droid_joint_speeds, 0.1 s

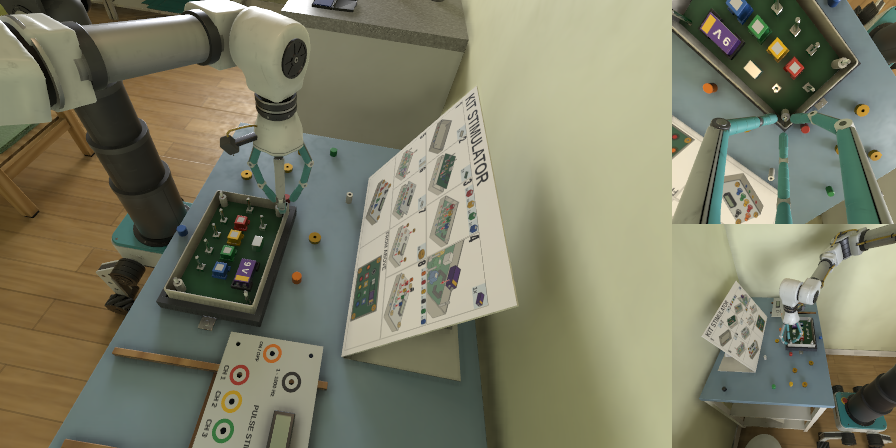R joints 59 50 -85 113 64 -80 -40, 492 -205 62, 0 1 -100, -26 97 1, 26, tips 0 -18 200, 15 9 199, -19 10 201. Torso joints 481. Base. Camera 627 -631 557, -4 62 -78, 98 16 8

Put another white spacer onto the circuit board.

[0.25, -0.66, -0.02, -0.78, 0.18, -0.14, -0.69, 0.86, 0.000, 0.000, 0.000, 0.000, 0.000, 0.000, 0.036, -0.012, -0.012, 0.000, 0.000, 0.000, 0.00]
